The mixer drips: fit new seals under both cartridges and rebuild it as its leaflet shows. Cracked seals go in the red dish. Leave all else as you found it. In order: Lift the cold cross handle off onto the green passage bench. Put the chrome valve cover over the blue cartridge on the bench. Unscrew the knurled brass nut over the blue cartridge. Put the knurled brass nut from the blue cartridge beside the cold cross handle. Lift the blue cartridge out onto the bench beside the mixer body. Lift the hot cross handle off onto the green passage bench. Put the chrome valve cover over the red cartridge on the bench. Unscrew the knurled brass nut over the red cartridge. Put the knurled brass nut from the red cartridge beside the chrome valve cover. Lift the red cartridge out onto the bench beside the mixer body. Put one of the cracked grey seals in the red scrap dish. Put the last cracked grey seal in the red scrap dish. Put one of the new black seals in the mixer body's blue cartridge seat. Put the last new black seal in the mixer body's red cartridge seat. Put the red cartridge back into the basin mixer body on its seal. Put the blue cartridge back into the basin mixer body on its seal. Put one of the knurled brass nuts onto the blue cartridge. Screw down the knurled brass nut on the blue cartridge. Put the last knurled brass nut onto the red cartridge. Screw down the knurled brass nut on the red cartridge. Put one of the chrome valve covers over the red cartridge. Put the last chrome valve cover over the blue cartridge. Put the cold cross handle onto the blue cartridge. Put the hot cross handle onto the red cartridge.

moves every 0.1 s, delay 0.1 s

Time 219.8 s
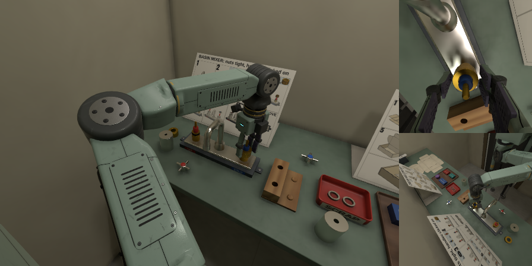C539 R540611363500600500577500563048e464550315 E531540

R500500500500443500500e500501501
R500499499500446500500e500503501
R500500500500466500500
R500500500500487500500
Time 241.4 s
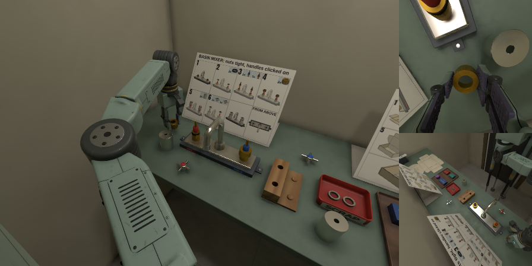C539 R474613405500600501426500433039e459565316 E531540

R508485495500445500500
R508486494500443500500
R508487494500444500500
R509487494500443500500
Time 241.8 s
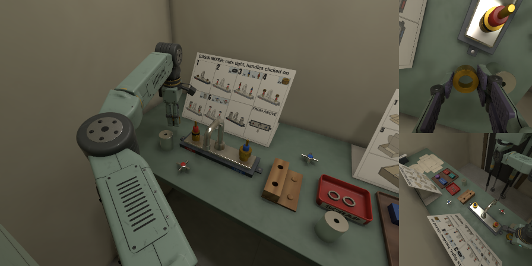C539 R477607403500600500496500400039e459561315 E531540

R509487494500444499500
R509486494500444499500
R509486494500444500500
R509487494500444500500
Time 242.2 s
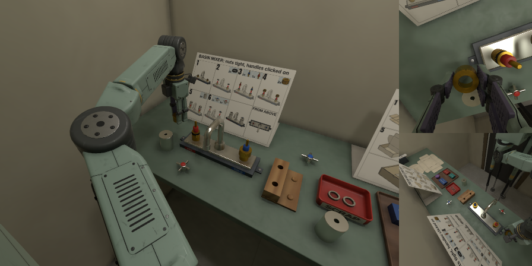C539 R481601400500600500571500429039e459556314 E531540

R509488494500444500500
R510488494500443500500
R511488493500444500500
R512489492500443499500
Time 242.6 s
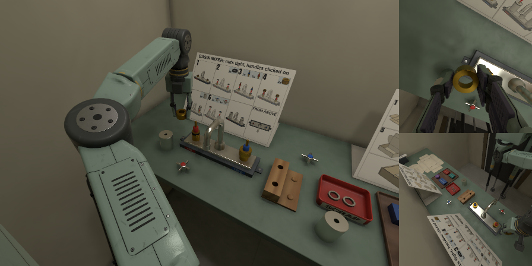C539 R485596398500600500600500501039e459551312 E531540

R511490492500445499500
R511492492499446500500e503484494
R512494493499451500500
R511495494500456500500
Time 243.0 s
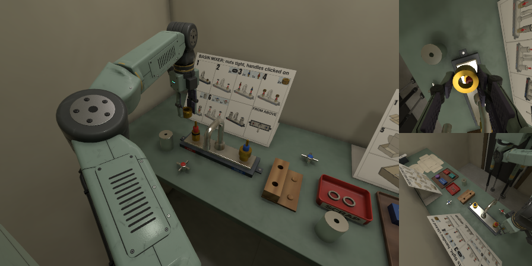C539 R490592394500600500569500572039e460546310 E531540

R510497493500457500500e500494496
R510497493500457500500e498500498
R511499493500460499500e498501500
R510501494500462500500e499498498
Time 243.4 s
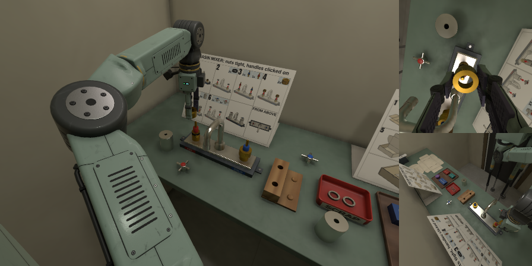C539 R494591392500600500514500599039e460543309 E531540

R507503495500466500500e497503500
R505505497500470500500e496506500
R503508498500479499500e497505501
R501507499500487500500e498503500
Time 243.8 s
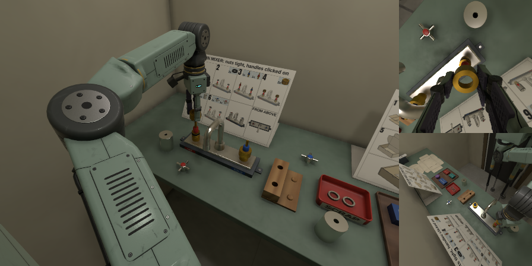C539 R497592389500600500464500593039e459544309 E531540

R500505500500494500500e499502500
hold
R500500500
hold
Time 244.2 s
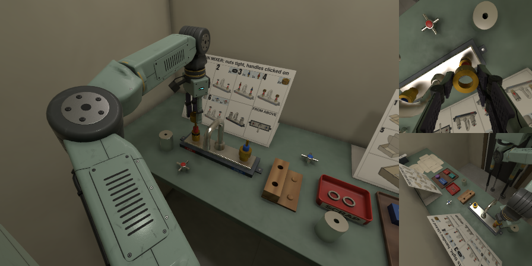C539 R498594389500600500453500589039e458545309 E531540

hold
hold
R500505500
R499510500
R499517500
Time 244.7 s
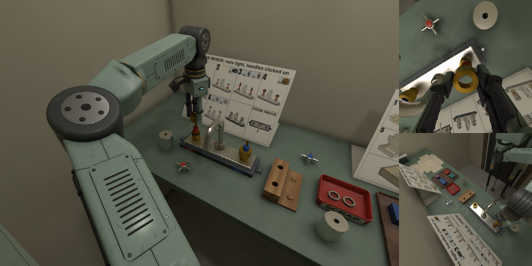C539 R498594389500600500454500589039e458545309 E531540

R500521500
R501523500
R500523500
R500521500
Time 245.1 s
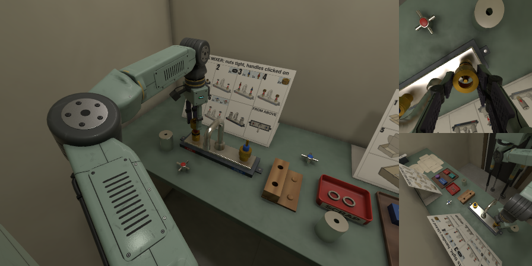C539 R498603389500600500454500589039e457548309 E531540

R500516499
R500511500
R500508500
R500504500
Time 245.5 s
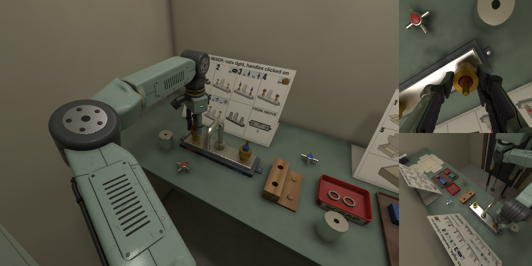C539 R498610389500600500454500589039e455551309 E531540

hold
hold
R500502500500522500500
R500502500500545500500
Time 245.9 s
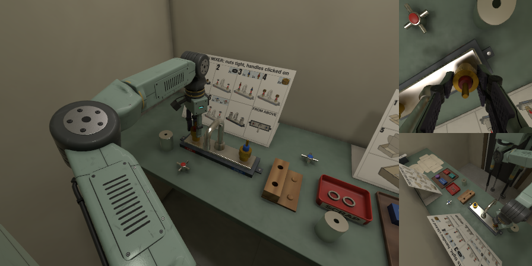C539 R498610389500600500456500590039e455551309 E531540

R500502500500557500500
R500502499500557500500
R500502499500558500500
R500502499500557500500
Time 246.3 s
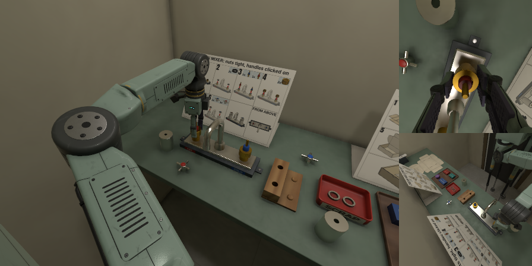C539 R498610389500600500532500595039e455554310 E531540

R500502499500558500500
R500502499500557500500
R500502499500557500500
R500502499500557500500
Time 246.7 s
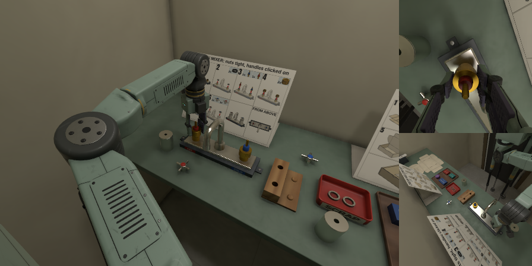C539 R498611390500600500591500542039e454557311 E531540

R500502499499558500500
R500502499499558500500
R500502499500558500500
R500502498500558500500
